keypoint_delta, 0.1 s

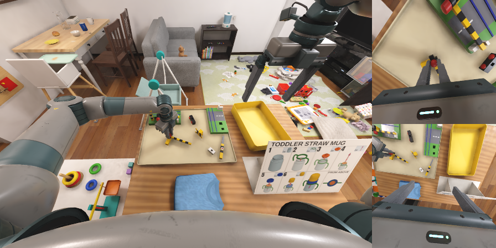R 267 276 322, 0 100 0, 100 0 2, 128. L -101 647 405, -1 100 1, 57 0 82, 21. Camera 697, 0 80 60, 100 0 0

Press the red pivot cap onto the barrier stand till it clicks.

R500500501 L500497500488500484511500517
